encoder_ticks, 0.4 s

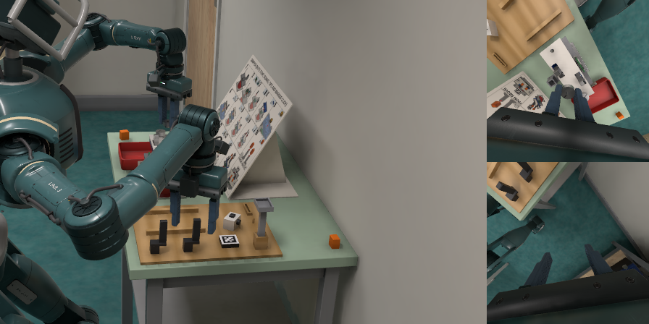R joints 98 70 -77 119 -77 106 -8, 367 -302 187, 0 0 -100, 86 -51 0, 64. L joints 110 59 -94 117 -74 98 102, 388 242 183, 0 0 -100, -69 73 1, 23. Torso joints 320. Base. Camera 125 -1615 930, 22 88 -41, 97 -21 7
3159,2844,1172,3403,1168,3257,1954,64,3301,2716,984,3374,1200,3162,3207,23,320,0,0,2048

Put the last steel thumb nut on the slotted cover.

3158,2844,1172,3404,1168,3256,1955,63,3280,2600,985,3402,1204,3104,3358,1,320,0,0,2048
